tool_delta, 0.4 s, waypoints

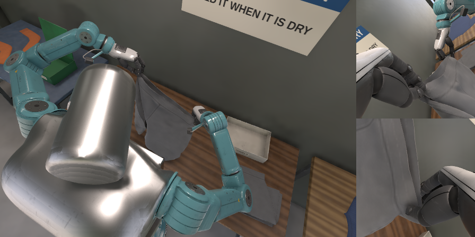R 151 734 500, -1 99 11, -15 -11 98, 0, tips 16 44 122, 21 58 125, 5 58 126. L -117 563 616, 34 94 0, -94 34 7, 0, tips 13 -45 122, 21 -50 124, 3 -54 124. Base. Camera 1166, 8 81 57, 100 -10 0

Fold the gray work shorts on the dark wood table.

R487494465494488515500t505531483i498475488m500486493 L493504508500491474500t507472483i498519489m501510495 B500500500
